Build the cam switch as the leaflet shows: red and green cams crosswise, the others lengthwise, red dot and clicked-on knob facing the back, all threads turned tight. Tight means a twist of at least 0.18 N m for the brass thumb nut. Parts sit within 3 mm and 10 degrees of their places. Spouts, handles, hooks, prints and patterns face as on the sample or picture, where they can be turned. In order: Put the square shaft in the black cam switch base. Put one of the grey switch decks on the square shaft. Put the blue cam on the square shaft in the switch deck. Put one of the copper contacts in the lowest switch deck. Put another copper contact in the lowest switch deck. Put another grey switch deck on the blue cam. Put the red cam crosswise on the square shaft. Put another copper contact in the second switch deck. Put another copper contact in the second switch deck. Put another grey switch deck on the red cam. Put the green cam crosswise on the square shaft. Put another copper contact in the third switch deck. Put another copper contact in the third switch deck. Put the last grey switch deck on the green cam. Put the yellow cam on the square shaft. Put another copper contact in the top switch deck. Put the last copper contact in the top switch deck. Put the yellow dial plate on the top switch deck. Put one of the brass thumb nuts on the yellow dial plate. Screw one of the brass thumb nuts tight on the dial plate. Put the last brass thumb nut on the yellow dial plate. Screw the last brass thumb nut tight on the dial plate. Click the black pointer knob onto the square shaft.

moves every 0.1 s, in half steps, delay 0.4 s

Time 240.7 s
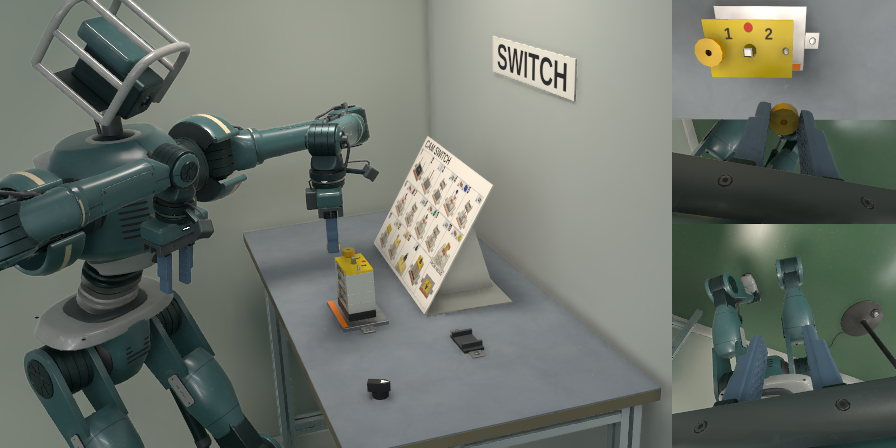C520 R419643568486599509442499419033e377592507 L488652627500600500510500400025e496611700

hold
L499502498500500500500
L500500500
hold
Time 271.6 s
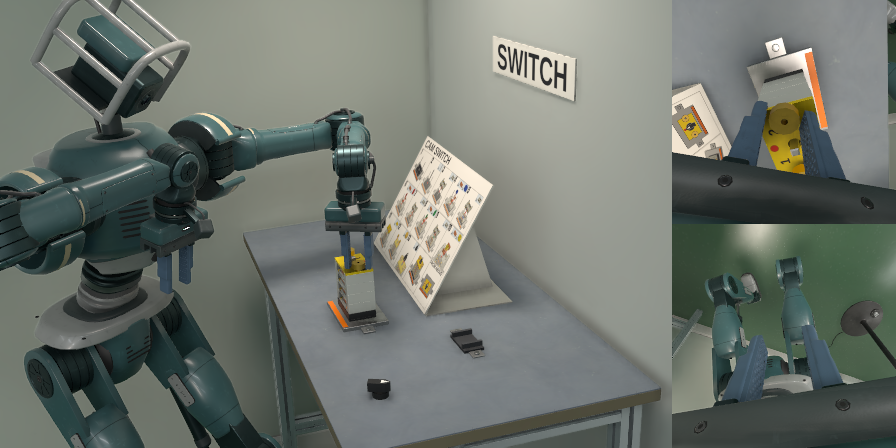C520 R419643568486598509442499419033e378592507 L497664629501600500403501525031e494615704

L500500500500506500500
L500500500500532500500
L500500500500562500500e501496502
L500500500500588500500
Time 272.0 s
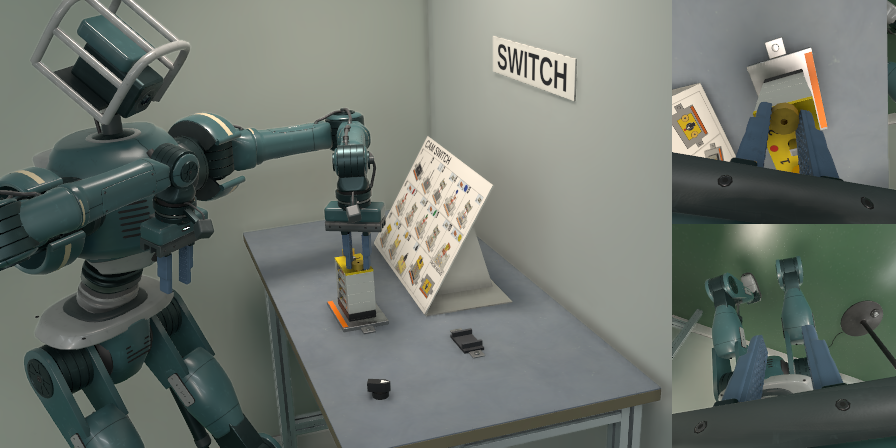C520 R419643568486598509442499419033e378592507 L497664629501600500403501525024e494615704

L500500500500602500500
L500500500500610500500
L500500500500612500500
L500500500500612500500e502496499
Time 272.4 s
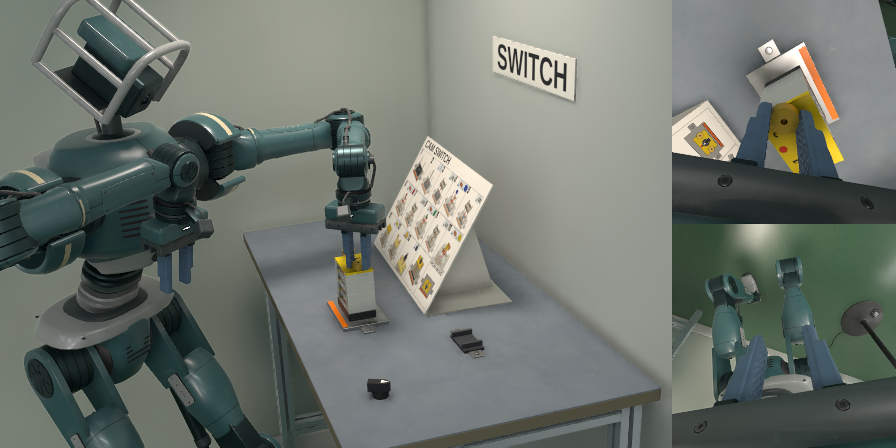C520 R419643568486599509442499419033e378592507 L497664629501600500411501546024e494615704

L500500500500612500500
L500500500500612500500
L500500500499612498500
L500500500499612498500
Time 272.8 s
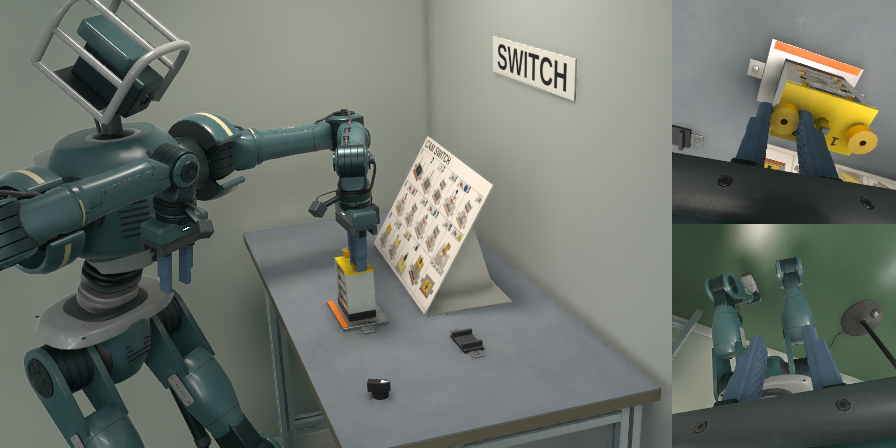C520 R419643568486598509442499419033e378592507 L497664629500600499477501597024e494615704

L500500500500612500500e502496499
L500500500502612499500
L500500500501612498500
L500500500499610498500
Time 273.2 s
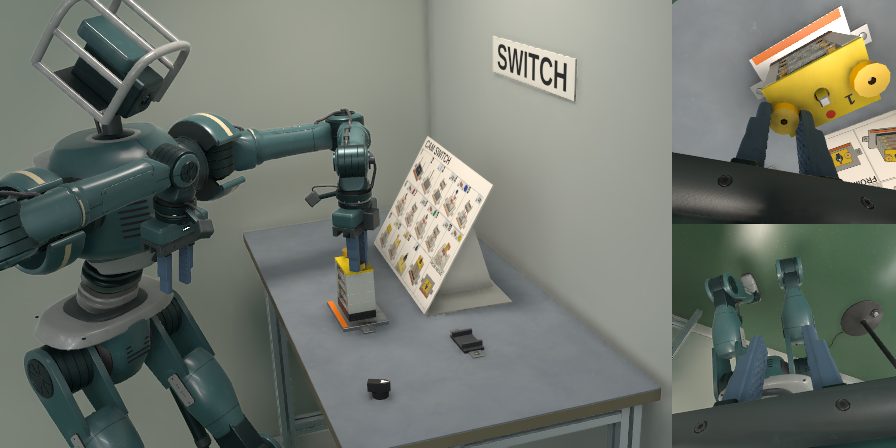C520 R419643568486598509442499419033e378592507 L497664629500600499554501584024e494615704

L501500502499612498500
L501500502499612498500e500496500
L501500502499614498500
L500500500501614498500
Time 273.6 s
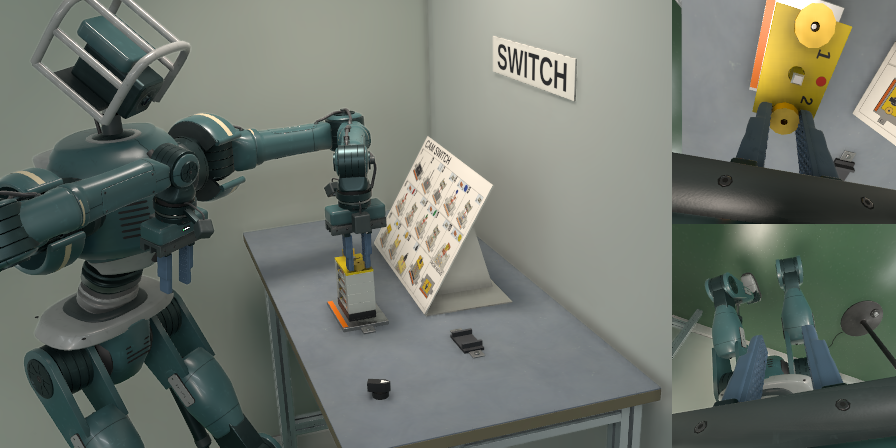C520 R419643568486598509442499419033e378592507 L497664629500600499595500530024e494615704

L500500500501616498500
L499500498500616500500
L500500500500614500500e501496498
L502500499500612500500
